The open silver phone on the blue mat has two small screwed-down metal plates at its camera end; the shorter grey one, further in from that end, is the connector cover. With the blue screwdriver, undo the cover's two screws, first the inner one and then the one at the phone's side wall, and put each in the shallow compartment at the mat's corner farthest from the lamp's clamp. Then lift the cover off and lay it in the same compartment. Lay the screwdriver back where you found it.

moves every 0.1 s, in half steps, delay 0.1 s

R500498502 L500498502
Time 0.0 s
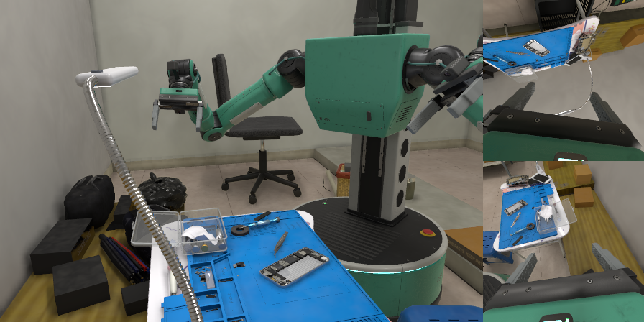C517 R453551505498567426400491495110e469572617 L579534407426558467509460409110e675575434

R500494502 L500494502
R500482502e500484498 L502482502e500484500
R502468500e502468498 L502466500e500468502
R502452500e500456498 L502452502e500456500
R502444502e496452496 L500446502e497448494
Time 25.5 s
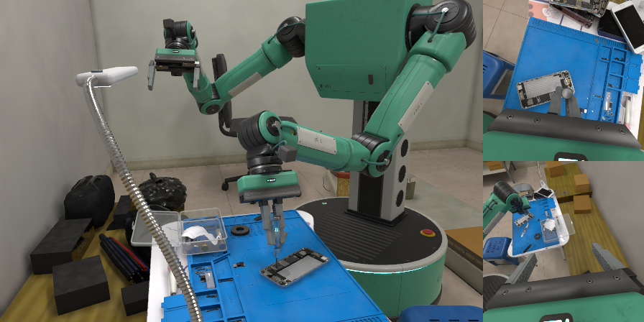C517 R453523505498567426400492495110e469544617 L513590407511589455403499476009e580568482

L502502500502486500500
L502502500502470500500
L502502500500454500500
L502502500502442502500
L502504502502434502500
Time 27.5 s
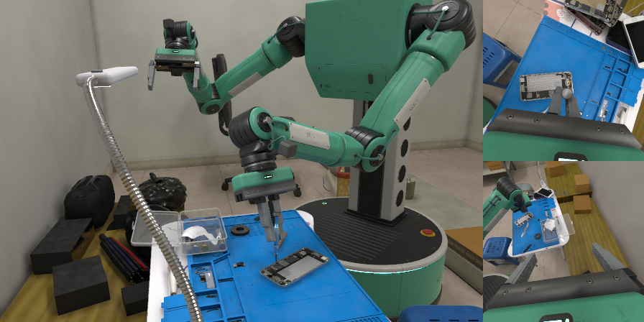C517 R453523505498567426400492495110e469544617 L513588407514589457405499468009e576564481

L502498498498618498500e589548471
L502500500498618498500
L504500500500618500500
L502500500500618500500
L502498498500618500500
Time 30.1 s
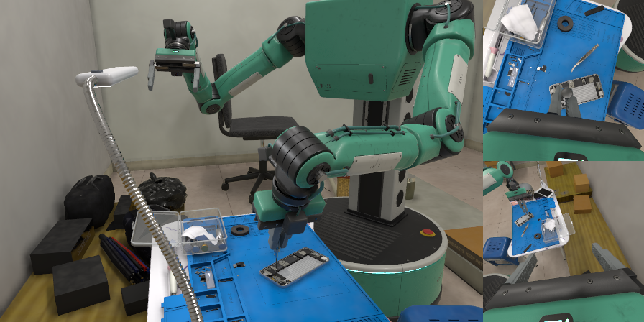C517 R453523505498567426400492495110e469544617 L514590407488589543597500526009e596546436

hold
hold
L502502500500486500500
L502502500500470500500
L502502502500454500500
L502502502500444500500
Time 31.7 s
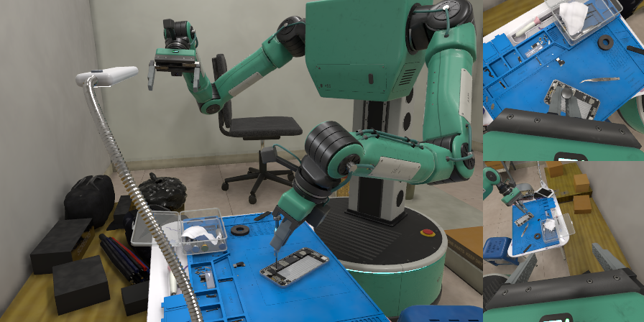C517 R453523505498567426400492495110e469544617 L514590407462589525557501582009e609561444

L502502500500484500500
L502502500502466500500
L502502502502448500500e508532535
L502502502502436500500
L500502502500430500500
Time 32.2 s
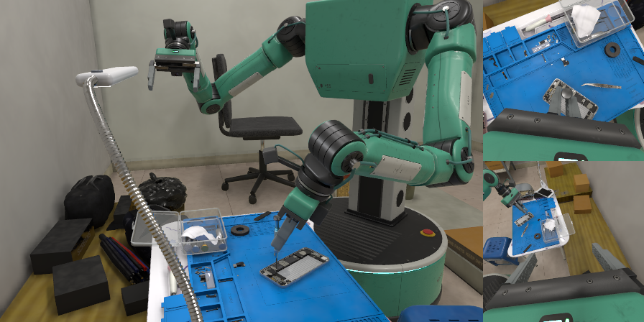C517 R453523505498567426400492495110e469544617 L514590407458589517539500592009e610565448

L500502502500428500500
L502502502502428500500
L502502502502430500500
L502502502500442500500
L500502502500456500500
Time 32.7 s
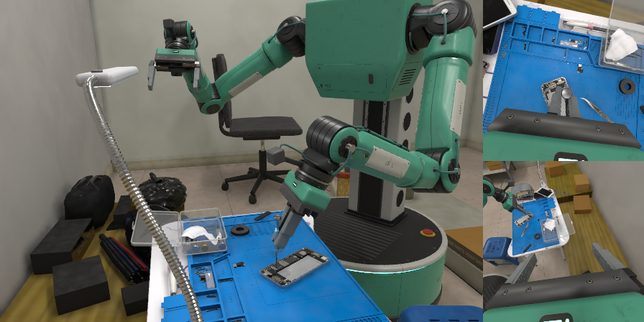C517 R453523505498567426400492495110e469544617 L513590407456589490477500597009e611573460

L502502500502474500500
hold
hold
hold
L502494498
L504490496
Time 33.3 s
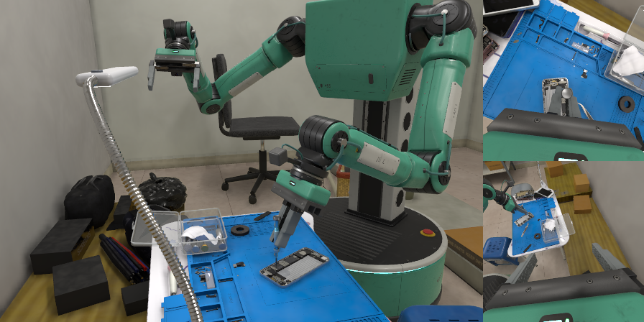C517 R453523505498567426400492495110e469544617 L513590408459589481458500591009e609575464

hold
L502498500
L502504500
L502506500
L502504500
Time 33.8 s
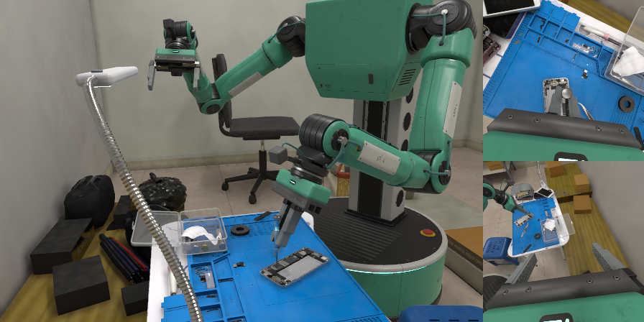C517 R453523505498567426400492495110e469544617 L513590407459589481458500591009e608575463

hold
hold
L502504502
L502506502500498500500
L502506502500486500500
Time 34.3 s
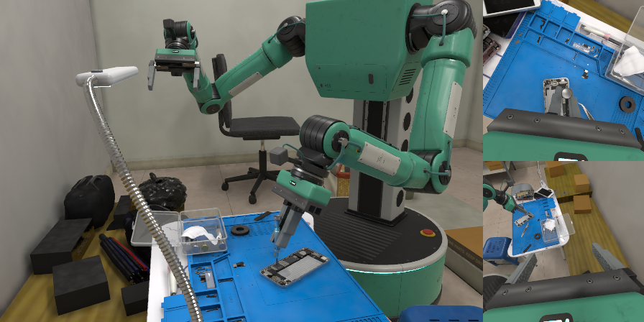C517 R453523505498567426400492495110e469544617 L514590407459589481458500591009e609575464

L502506502502470500500
L500506502502452500500
L500506502502438500500
L500506502502426500500
L500506502502420500500
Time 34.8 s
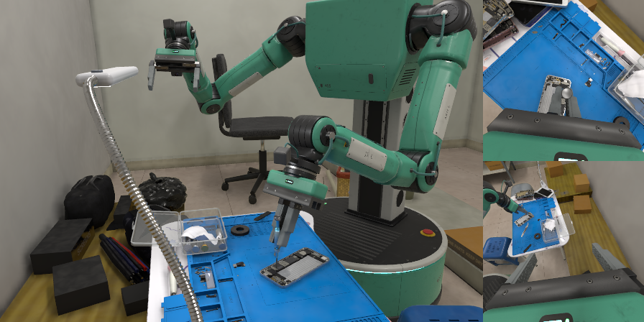C517 R453523505498567426400492495110e469544617 L513590407469589467427500568009e604576470

L500506502502422500500
L502506502502430500500
L502506502502444502500
L502506502502458502500
L502506502502476500500
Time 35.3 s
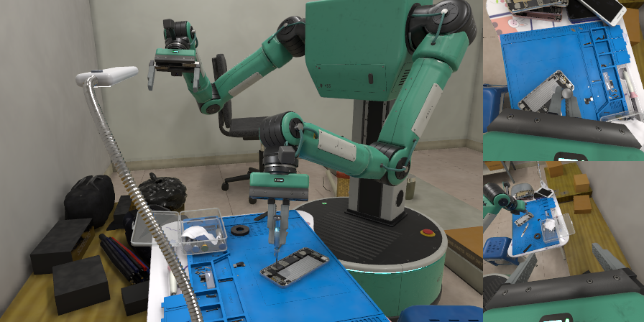C517 R453523505498567426400492495110e469544617 L513590407493589454401500515009e591573479

hold
hold
L502506502502486500500
L502506502502470500500
L502506502502452500500
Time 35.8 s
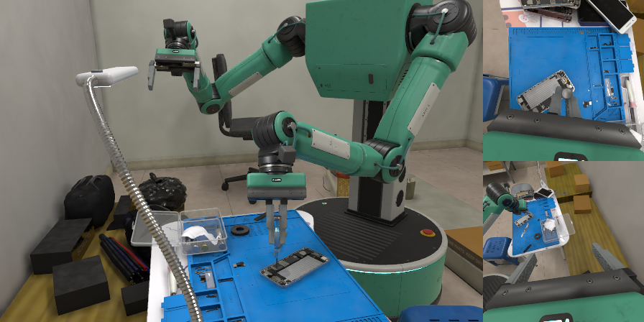C517 R453523505498567426400491495110e469544617 L513590407499589454400500502009e588572480

L502506502502438502500
L502506502504426502500
L500506500504420502500
L500506500502422502500
L500506502502430502500
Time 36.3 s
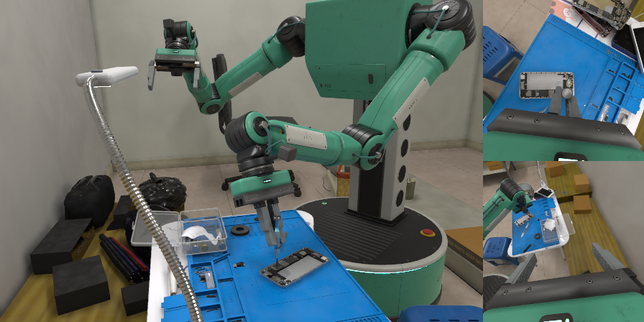C517 R453523505498567426400492495110e469544617 L513590407525589462416500445009e575562480

L502506502502444502500
L502504502502458502500
L502496502500476502500
L502488502500496500500
L502486500500524500500
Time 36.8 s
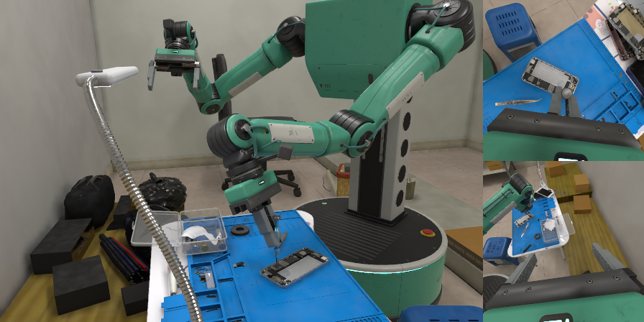C517 R453523505498567426400492495110e469544617 L513590407537589474443499418009e566552477

L502488500500552500500
L504496500500582500500
L504498500498604500500e574574514
L504500500498616498500
L502500500498618498500
